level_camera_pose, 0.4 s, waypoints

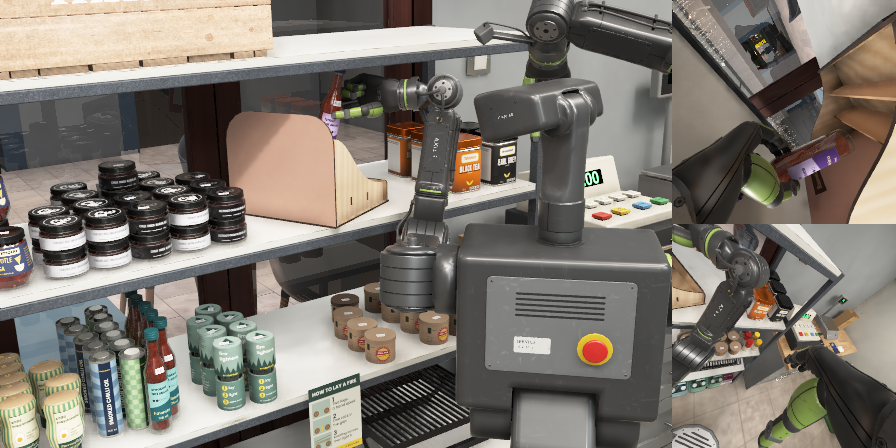R 335 269 1399, 0 100 0, 22 0 98, 96, tips 15 -12 123, 21 106 124, 4 106 125, -13 107 122, -28 104 102. L -16 261 1601, -91 14 -39, 40 6 -91, 34, tips 16 -21 124, 23 -70 125, 6 -70 125, -10 -43 56, -22 -42 50. Camera 794, -1 29 96, 100 3 0
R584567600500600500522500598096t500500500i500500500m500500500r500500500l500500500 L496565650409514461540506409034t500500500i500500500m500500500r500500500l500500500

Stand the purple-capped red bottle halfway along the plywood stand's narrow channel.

L480572645406522474526497404020t502470491i499515496m499515495r500501500
